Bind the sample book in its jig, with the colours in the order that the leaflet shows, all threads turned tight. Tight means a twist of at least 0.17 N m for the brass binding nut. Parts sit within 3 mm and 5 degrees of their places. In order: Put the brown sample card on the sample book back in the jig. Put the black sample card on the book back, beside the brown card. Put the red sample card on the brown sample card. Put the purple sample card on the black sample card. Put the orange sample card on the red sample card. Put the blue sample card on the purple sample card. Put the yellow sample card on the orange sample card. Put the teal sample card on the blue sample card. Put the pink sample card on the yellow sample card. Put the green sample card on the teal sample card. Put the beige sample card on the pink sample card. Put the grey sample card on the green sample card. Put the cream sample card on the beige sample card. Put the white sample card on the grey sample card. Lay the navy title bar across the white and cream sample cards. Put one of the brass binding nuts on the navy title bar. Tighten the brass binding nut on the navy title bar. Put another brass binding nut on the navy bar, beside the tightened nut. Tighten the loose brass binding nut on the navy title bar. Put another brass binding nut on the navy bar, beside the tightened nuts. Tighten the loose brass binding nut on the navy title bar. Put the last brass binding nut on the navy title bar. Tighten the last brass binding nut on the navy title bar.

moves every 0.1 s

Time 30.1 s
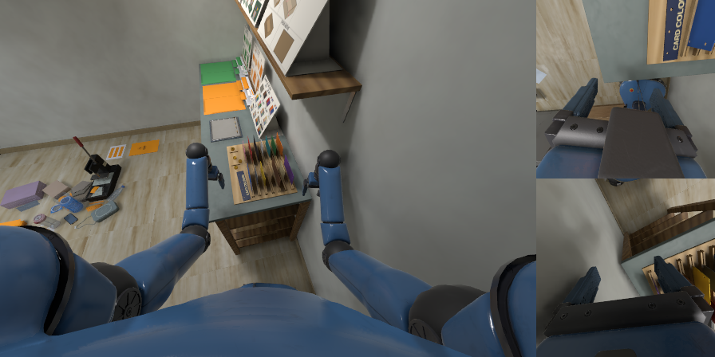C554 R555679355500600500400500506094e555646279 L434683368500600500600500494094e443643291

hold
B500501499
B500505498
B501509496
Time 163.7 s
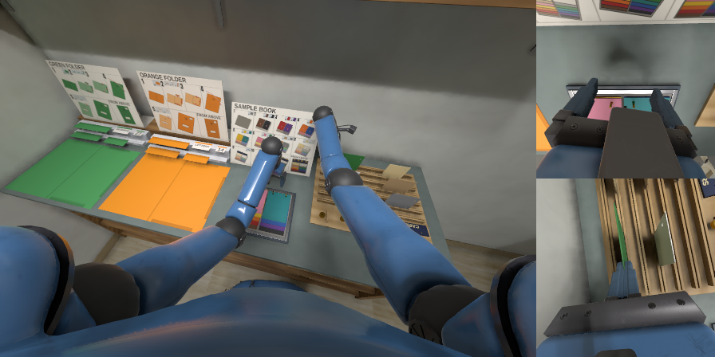C554 R586654392553584488477501403001e555607319 L505671367501600508591502458094e471637294

R495487495508493505500
R495490492509491506500
R494490489511489507500
R493489486514488508500
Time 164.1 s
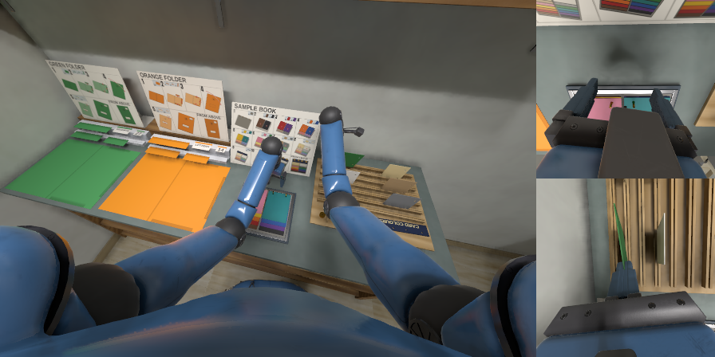C554 R583649388544589510491516402001e556623309 L505671367501600507591502458094e471637295

R491490484516488508500
R490492482517487508500
R489494480516486507500
R487496479516486506500
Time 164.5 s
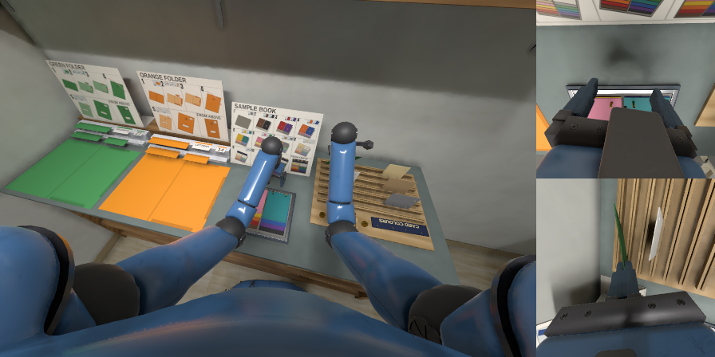C554 R579646381531588537505537407001e558638292 L505671367501600507591502458094e471637295

R484499479516485506500
R482501478515485506500
R479502477514484505500
R476503476514483505500
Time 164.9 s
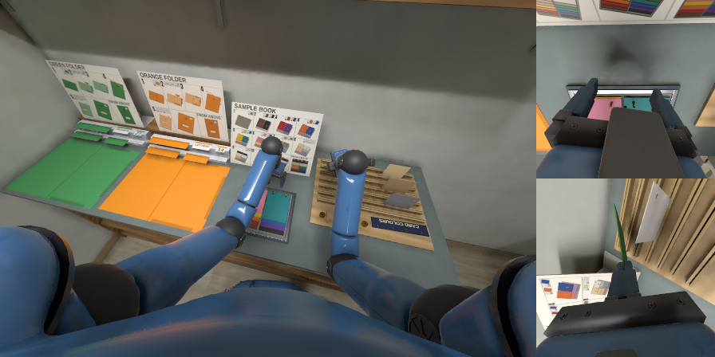C554 R570646370509576564524561424001e558649271 L505671367501600507591502458094e471637295

R473504473515483505500
R471505471515483506500
R469505468514484506500
R467505464514484506500
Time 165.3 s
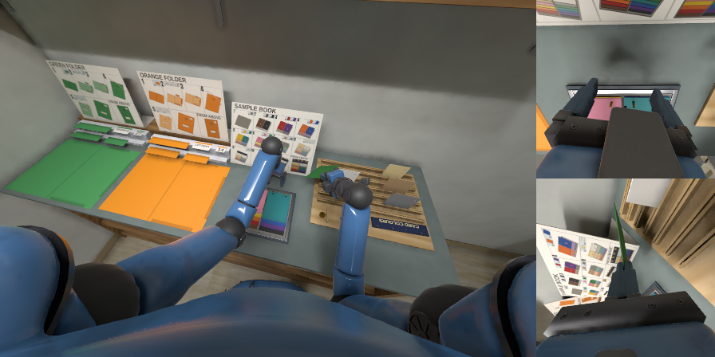C554 R556649356485560579535578448001e556655246 L505671367501600507591502458094e471637295

R467505461515485507500
R469505458515487507500
R472506456513490508500
R475508454511493509500
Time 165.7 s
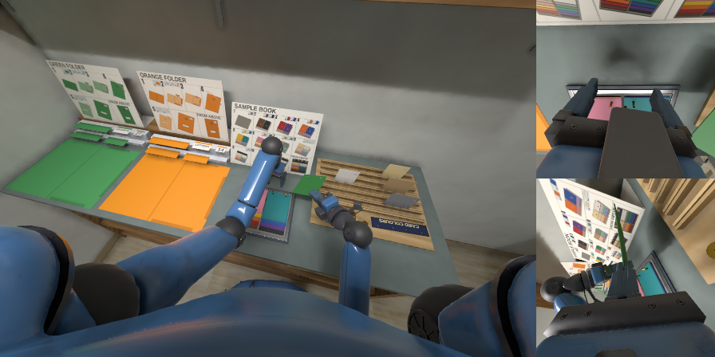C554 R543651337465539585532590472001e551652215 L505671367501600508591502458094e471637295

R477512455508495511500
R477517458505495513500
R473518472500493516500
R469515488494490518500
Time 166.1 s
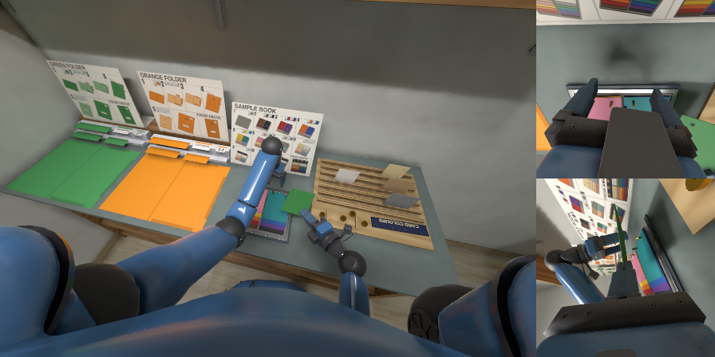C554 R533657323453527584517596478001e547643195 L506671368501600508591502458094e471637295

R468510504491489518500
R469505514490489517500
R475505517491491514500
R482507517492495510500
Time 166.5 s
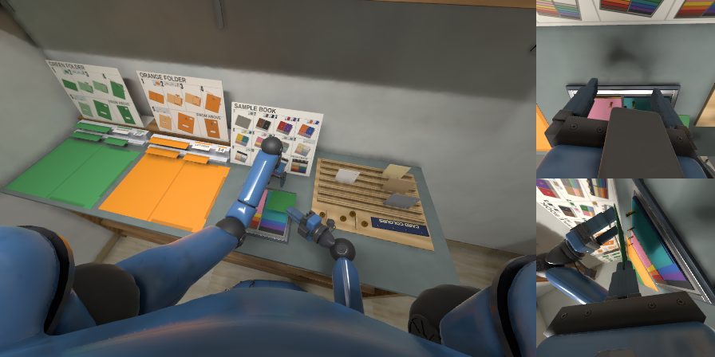C554 R520661326435523572497594467001e552648204 L505671367501600508591502458094e471637294

R488507513494498506500
R492505508497498504500
R497502505499499502500
R499500502499500501500
